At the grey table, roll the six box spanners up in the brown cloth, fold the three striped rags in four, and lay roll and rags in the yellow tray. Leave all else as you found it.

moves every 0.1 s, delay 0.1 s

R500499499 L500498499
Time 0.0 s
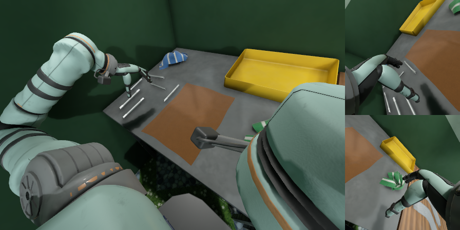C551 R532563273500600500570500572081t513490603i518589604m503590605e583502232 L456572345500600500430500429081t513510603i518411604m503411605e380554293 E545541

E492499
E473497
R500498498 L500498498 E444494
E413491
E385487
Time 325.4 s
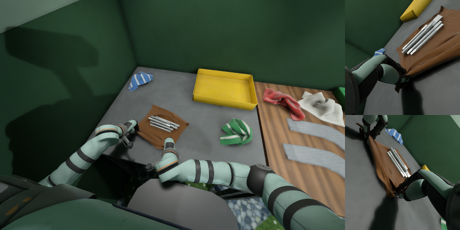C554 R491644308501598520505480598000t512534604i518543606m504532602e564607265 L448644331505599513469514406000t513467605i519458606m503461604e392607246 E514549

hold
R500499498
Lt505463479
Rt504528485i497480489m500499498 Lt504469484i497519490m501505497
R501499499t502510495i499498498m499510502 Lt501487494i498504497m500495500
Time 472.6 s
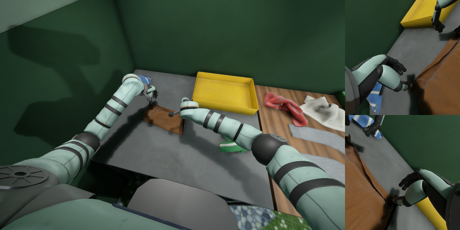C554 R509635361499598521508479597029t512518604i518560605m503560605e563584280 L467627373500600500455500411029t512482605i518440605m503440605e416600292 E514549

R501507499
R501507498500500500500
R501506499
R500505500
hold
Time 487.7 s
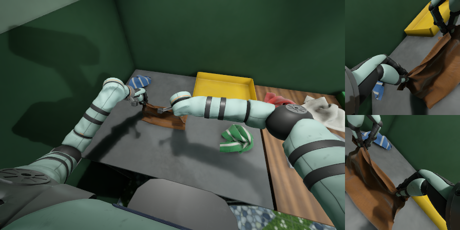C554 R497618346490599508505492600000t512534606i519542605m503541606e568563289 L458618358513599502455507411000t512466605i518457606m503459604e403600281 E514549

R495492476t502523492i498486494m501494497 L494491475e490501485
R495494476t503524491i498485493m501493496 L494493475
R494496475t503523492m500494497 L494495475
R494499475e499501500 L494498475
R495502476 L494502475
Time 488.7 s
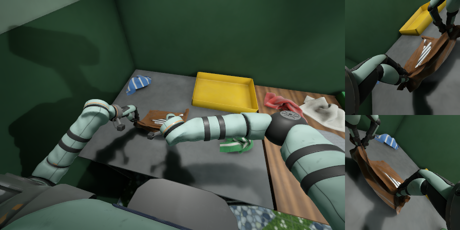C554 R490620320490599508505492600000t512534606i517543606m502541606e568568288 L451619331513599501455507411000t512466605i518457606m503459604e391602258 E514549

R496513482 L496513482
R497514485 L497514485
R498515487e496508497 L498515487
R498515488 L498516487
R498515488 L497516487
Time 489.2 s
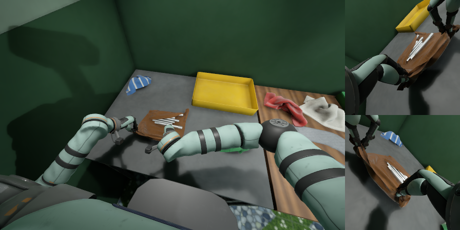C554 R488628312490599508505493600000t512534606i517543606m502541606e566574286 L449628323513599501455507411000t512466605i518457606m503459604e391604245 E514549

R498515489 L497515488
R498514490 L498514489
R498511491 L499511491
R499507493 L500508493
R500504496 L500504495
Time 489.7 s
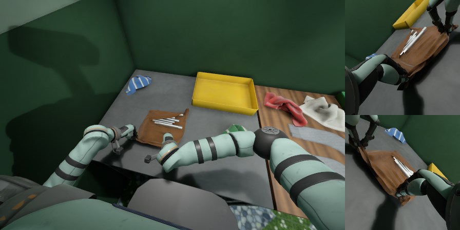C554 R486636307490599508505493600000t512534606i517543606m502541606e563580283 L447636318513599501455507411000t512466605i518457606m503459604e392604236 E514549

hold
hold
R501495500 L501496501501500500500
R502491502 L502492503
R503487506502500500500e503491505 L503487506501500499500
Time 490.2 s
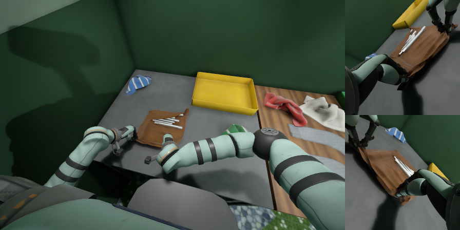C554 R487636307490599508505493600000t512534606i517543606m502541606e563580283 L447636318513599502455507411000t512466605i518457606m503459604e393604234 E514549

R504483509e504488506 L503483509502500499500
R504479511503500500500e505488506 L504479510503500499500
R504478511503500500500e505488506 L505477511503500499500
R505478512503500500500e505487505 L504478512502500499500
R506479514 L505479513502500499500
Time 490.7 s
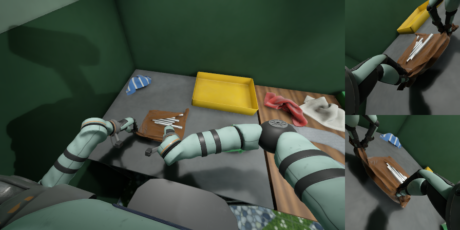C554 R488626313490599512505488599000t512534606i517543606m502541606e566574286 L449626324515599506455512411000t512466605i518457606m503459604e392604241 E514549

R505481515502500500500 L506482515e502502521
R506485516 L506485517501500500500
R506487518 L506487518501500500500
R506488519 L506489518
R506489519 L506489519
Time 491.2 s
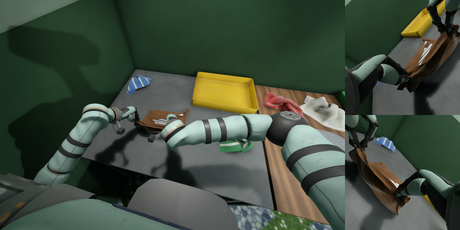C554 R492617324490598514505486599000t512534606i517543606m502541606e569567288 L452618334516599507455514412000t512466605i518457606m503459604e393604256 E514549

R506489518e504488503 L506489518
R506489516e503488503 L506490516
R506490514e503491502 L505490514
R504492511 L504491511
R503493508 L503493507
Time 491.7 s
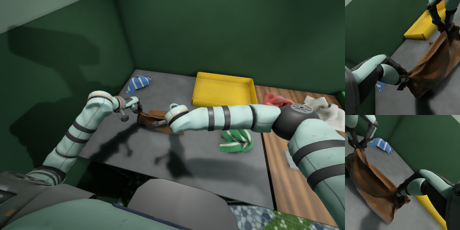C554 R494613333490598514505486599000t512534606i517543606m502541606e571562289 L455613343516599507455514412000t512466605i518457606m503459604e395602267 E514549

R502493505 L502494505
R502493503 L502493504
R502493504 L502494504
R502494504 L502494504
R503494504 L502494504
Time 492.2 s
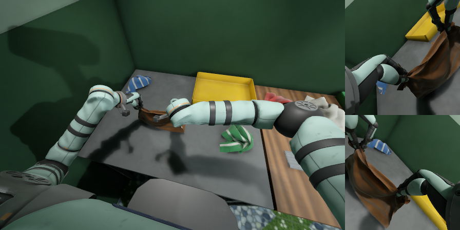C554 R495610336490598514505486599000t512534606i517543606m502541606e571560290 L456611346516598508455514412000t512466605i518457606m503459604e395601271 E514549

R503493504 L502494504
R502493504 L503494504
R502494503 L503494503
R502494503 L502494503
R502494503 L502494504
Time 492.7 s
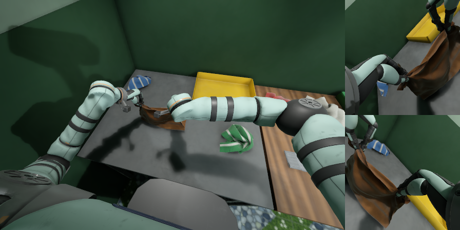C554 R496608338490598514505486599000t512534606i517543606m502541606e572558290 L457609349516598508455514412000t512466605i518457606m503459604e396600274 E514549

R502494503 L502494504
R502494504 L502494503
R502494503 L502494502
R502494503 L502494503
R502494502 L502495503
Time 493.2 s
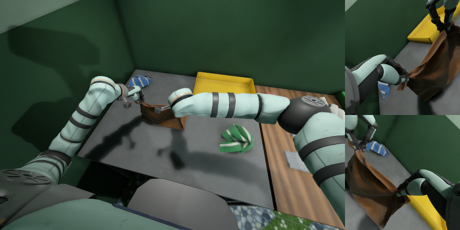C554 R497605341490598514505486599000t512534606i517543606m502541606e572557290 L458606352516598508455514412000t512466605i518457606m503459604e397598278 E514549

R502495502 L501495502e504501504
R501496501 L501496501
R501496500 L501497501
L501497500
R501498499
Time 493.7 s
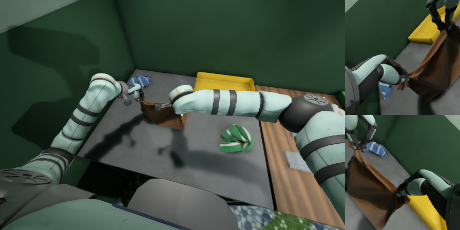C554 R497603342490598514505486599000t512534606i517543606m502541606e572556290 L458605353516598508455514412000t512466605i518457606m503459604e398598279 E514549

L501498498
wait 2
R501497500 L501497500
R501496500
R501495501 L501496501
R501494501 L501495501
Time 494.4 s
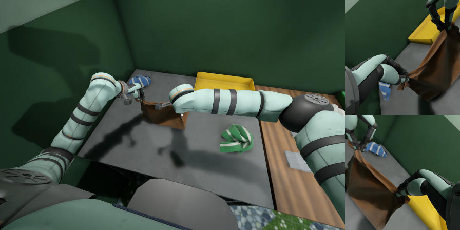C554 R498603343490598514505486599000t512534606i517543606m502541606e572555290 L458605353516598508455514412000t512466605i518457606m503459604e398598280 E514549

R501494501 L501495501
R501495502 L501494502
R501495502 L501494502
R501494501 L501495502
R501494501 L501495501
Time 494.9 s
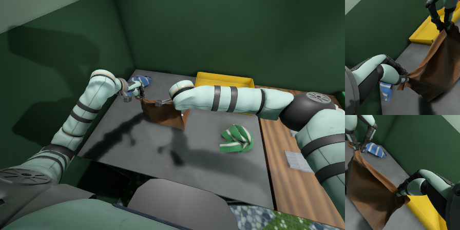C554 R498601344490598514505486599000t512534606i517543606m502541606e572554291 L458603355516598508455514412000t512466605i518457606m503459604e398597282 E514549

R501494501 L501495501
R501493501 L501495502
R501493502 L502495502
R501494502 L502495501
R501494501e499494501 L501495501
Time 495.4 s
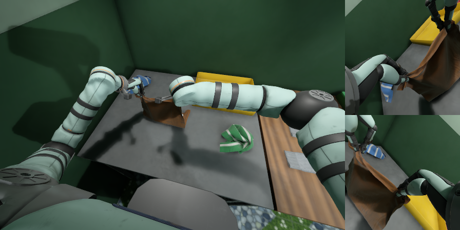C554 R498598346490598514505486599000t512534606i517543606m502541606e572553291 L459601357516598508455514412000t512466605i518457606m503459604e398595284 E514549

R501494501 L501495501
R501494501 L501494501
R501494502 L501494502
R501494502 L501495502
R501495501 L501496501
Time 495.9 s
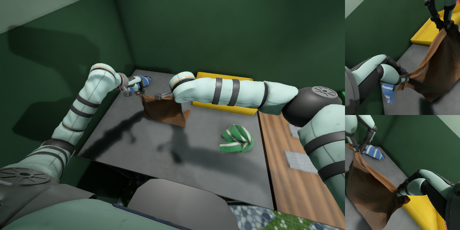C554 R498596347490598514505486599000t512534606i517543606m502541606e572550291 L459599358516598508455514412000t512466605i518457606m503459604e399594286 E514549

R501496500 L501496500
hold
hold
R501498499 L501498499
hold
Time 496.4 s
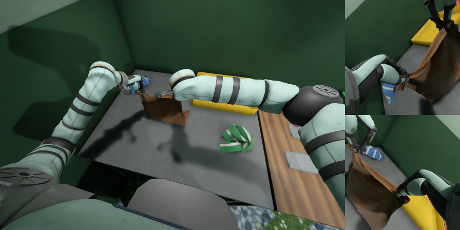C554 R498595348490598514505486599000t512534606i517543606m502541606e572550291 L459598359516598508455514412000t512466605i518457606m503459604e399594287 E514549

hold
R501497499 L501497499
R501496500 L501496500
R501495501 L501495501
R501494501 L502494501
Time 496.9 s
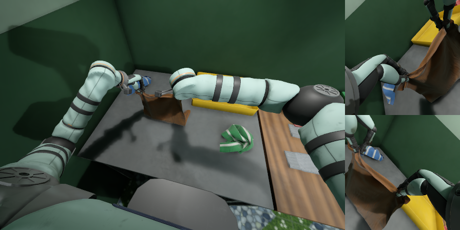C554 R498594349490598514505486599000t512534606i517543606m502541606e572550291 L459598359516598508455514412000t512466605i518457606m503459604e399593287 E514549

R501494501 L502494502
R502494501 L501494502
R502494502 L501494501
R502494502 L501494501
R501494501 L501495502
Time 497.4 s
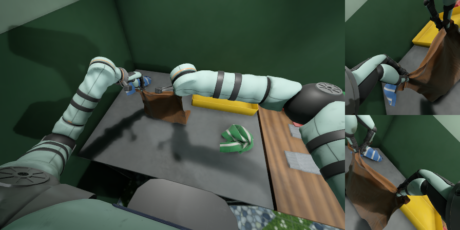C554 R499592350490598514505486599000t512534606i517543606m502541606e571548292 L460595361516598508455514412000t512466605i518457606m503459604e399592289 E514549

R501494501 L502495502
R502494502 L502494501
R502494502 L501494501
R501495501 L501494501
R501496500 L501495501
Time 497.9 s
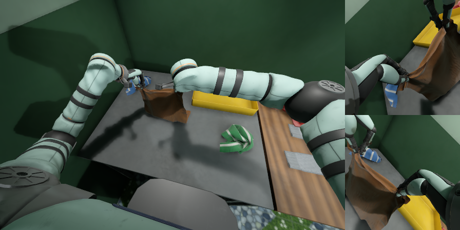C554 R499590352490598514505486599000t512534606i517543606m502541606e571547292 L460593362516598508455514412000t512466605i518457606m503459604e400590291 E514549

R501497499 L501497500
hold
hold
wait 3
R502499501501500500500 L502499501501500500500
R503500505502500500500 L502500504502500499500
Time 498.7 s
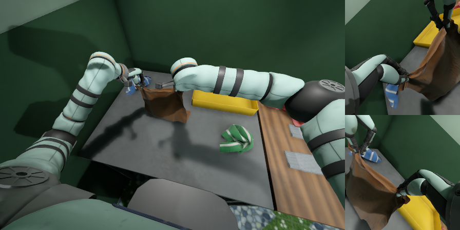C554 R499589352490598515505486599000t512534606i517543606m502541606e571547292 L460593363516598508455514412000t512466605i518457606m503459604e400590292 E514549

R504502510503500500500 L503502509503500498500
R505504514504500500500 L505503513504500498500e512508503
R506505516505500500500 L506504516504500498500e514508503
R507506518506500500500 L506504517505500498500e514507503
R507507519507500500500 L506505517506500498500
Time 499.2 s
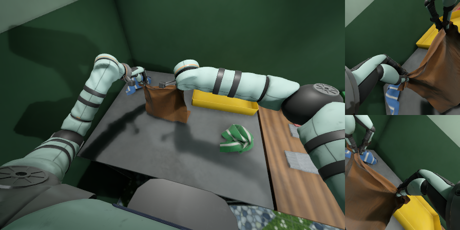C554 R502592360490597521505479598000t512534606i517543606m502541606e571549292 L462595370519597514456521413000t512466605i518457606m503459604e405593293 E514549

R507508518507500500500 L506507517506500498500
R506509517506500500500 L505508516506500498500
R506511517506500500500 L506510515506500497500
R506512516506500500500 L506511515506500497500
R506512515506500500500 L506512514505500498500
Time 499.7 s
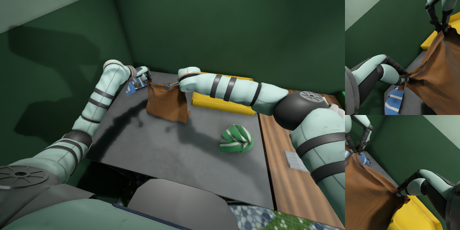C554 R505598371491594532504468595000t512534606i517542606m502541606e569554291 L465601381524594524457532416000t512466605i518457606m503459604e411596293 E514549

R506513514506500500500 L505513513505500498500
R506514514506500500500e491508500 L505513513505500497500
R505516512505500500500 L505514512505499498500
R504517510504500500500 L505516510504499499500
R504518507503500500500 L503518509503500499500
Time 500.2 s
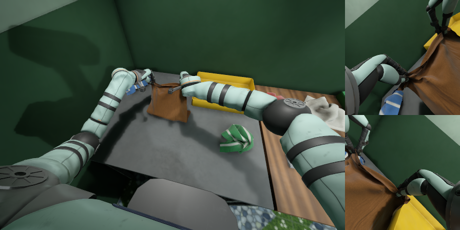C554 R507607380491591541504459591000t512534606i517542606m502541606e565559291 L468609389528591532459541419000t512466605i518457606m503459604e416599293 E514549

R504519506503500500500 L503518508503500499500
R504520506503500500500 L504518508503500499500
R503521505503500500500 L504518508502500499500
R503520504503500500500 L503518506502500499500
R502518502502500500500 L502518504
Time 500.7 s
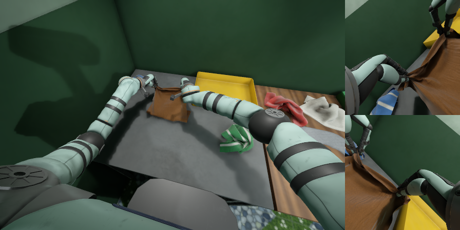C554 R509620385491588546504454589000t512534606i517542606m502541606e557568289 L470622395530588536459546421000t512466605i518457606m503459604e420600293 E514549

R501517499 L502516502501500499500
R500516497501500500500 L501514500
R500514495 L501513498
R500514493 L501513497
R500514493e490506496 L500513496
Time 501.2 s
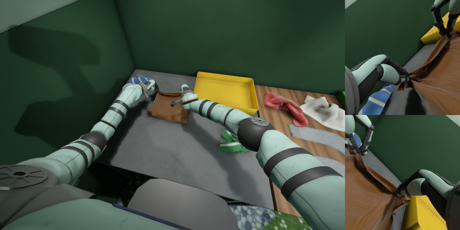C554 R509629384492588547504453588000t512534606i517542606m502541606e552573286 L470630395531588537460547421000t512466605i518457606m503459604e422601293 E514549

R499514493e488506496 L500512496
R499512493e489507495 L500511497
R499511493e491507496 L500510497
R501507495 L500507497
R501504496 L501503498
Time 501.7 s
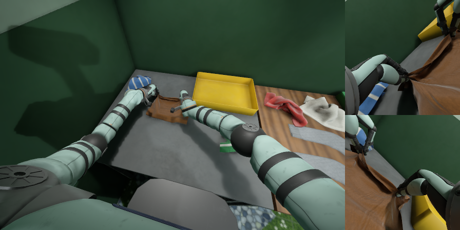C554 R508638382491588547504453588000t512534606i517542606m502541606e548577284 L470638394531588537460547421000t512466605i518457606m503459604e422602292 E514549

L501500498
R501499498
hold
hold
hold
hold
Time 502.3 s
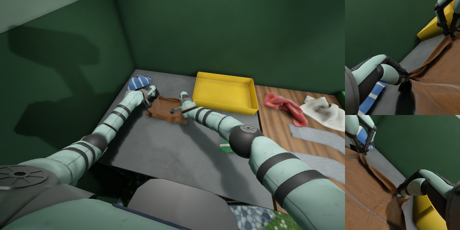C554 R508639381492588547504453588000t512534606i517542606m502541606e547578284 L470639394531588536460547421000t512466605i518457606m503459604e422602292 E514549

R501497498 L501497499
R501496497
L501497498
R501498498
hold
R501498498
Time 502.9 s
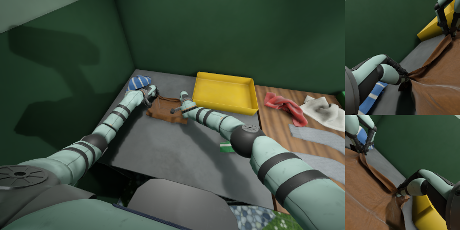C554 R508638381492588547504453588000t512534606i517542606m502541606e548578284 L470638394531588537460547421000t512466605i518457606m503459604e422602292 E514549

Lt500494496i499497500m500491500
Lt497511500i499492502
Lm500490501
Li500492501m500493501
Li500492501
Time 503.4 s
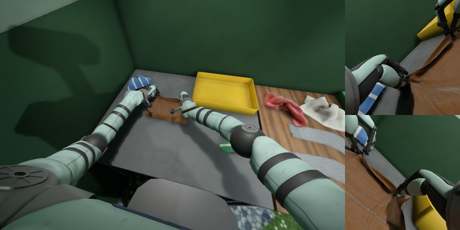C554 R508638381492588547504453588000t512534606i517542606m502541606e548578284 L470638394531588536460547421011t509473604i517449608m503450605e422602292 E514549

Lt500502500i500492501
Li500492501
Li500492500
Li501492500
Li501492500
Li501492500
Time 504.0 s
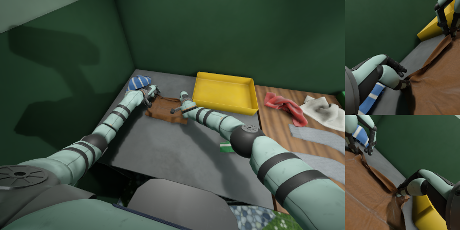C554 R508638381492588547504453588000t512534606i517542606m502541606e548578284 L470638394531588536460547421020t509477605i517441609m503447605e422602292 E514549

Li500492500
Li500492499
Rt497486501i500508501m501509500 Li500492499
Rt500495500 Li501492499
Rt500495500m501509500 Li501492499
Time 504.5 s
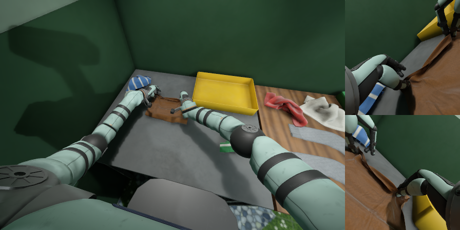C554 R508638381492588547504453588000t511533606i517543606m502542606e548578284 L470638394531588536460547421025t509477605i518432609m503447605e422602292 E514549

Rt500494498i500508501m501507500 Li501492499
Ri500508500 Li500492499
Ri500508500
Ri500508499 Li500496499
Ri501507499 Li500499500
